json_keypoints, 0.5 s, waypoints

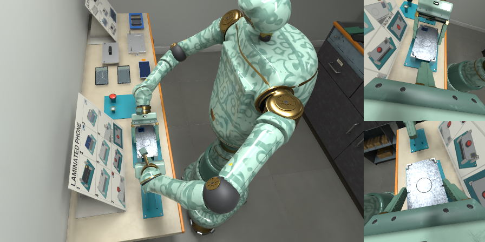R 438 -4 55, 0 73 -68, 100 0 0, 91. L 437 135 101, 0 -76 -65, -100 0 0, 0. Base. Camera 456 679 1035, -16 -61 -78, -98 17 7
{"right": {"points": [438.3, -91.8, 137.4, 382.8, -4.1, 55.5, 494.0, -4.2, 55.4]}, "left": {"points": [436.9, 226.3, 178.9, 427.1, 134.6, 101.5, 447.1, 134.6, 101.4]}, "base": [0.0, 0.0, 0.000]}

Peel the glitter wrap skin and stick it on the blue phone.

{"right": {"points": [437.8, -91.7, 135.3, 376.6, -4.1, 53.3, 498.8, -4.2, 53.2]}, "left": {"points": [436.7, 226.2, 178.9, 427.0, 134.5, 101.5, 447.0, 134.6, 101.4]}}
